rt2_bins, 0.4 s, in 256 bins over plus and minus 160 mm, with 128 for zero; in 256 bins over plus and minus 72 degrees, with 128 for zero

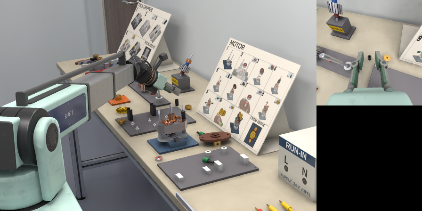R 731 756 60, 76 27 -59, 34 -94 0, 31. Base. Camera -27 -997 729, 34 87 -36, 92 -39 -6

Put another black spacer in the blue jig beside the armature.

0 131 129 117 128 128 128 173 128 128 128
